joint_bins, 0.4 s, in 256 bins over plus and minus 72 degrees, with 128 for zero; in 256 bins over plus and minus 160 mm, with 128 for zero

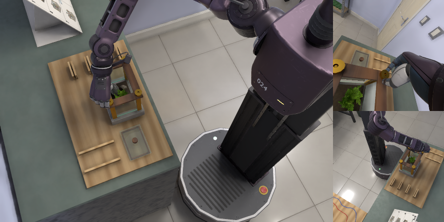R joints 59 82 -95 94 124 -28 -64, 401 -364 1038, 0 0 -100, 70 71 0, 9, tips 9 23 105, 14 52 105, 6 37 60, -8 34 52, -18 34 48. Torso joints 901. Base. Camera 592 127 2066, -28 -31 -91, -77 64 2

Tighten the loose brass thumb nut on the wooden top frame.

128 128 128 128 128 128 128 56 126 115 130 127 140 130 128 128 128 128 128 128 128 128 128 128 128 128 128
